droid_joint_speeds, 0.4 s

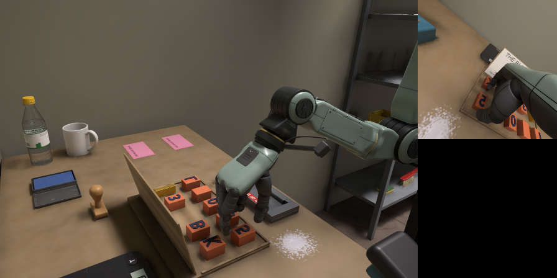R joints -13 5 111 7 -80 -11, 570 155 57, 0 0 -100, 91 41 0, 40, tips 19 16 149, 19 96 150, 8 53 89, -14 48 80. Torso joints 757. Camera 700 665 464, -10 -92 -39, -99 10 1

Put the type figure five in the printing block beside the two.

[0.00, -0.03, -0.08, 0.00, 0.11, -0.02, 0.73, 0.000, 0.015, 0.000, 0.000, -0.021, 0.000, 0.000, 0.000, 0.000, 0.000, 0.000, 0.000, 0.000]
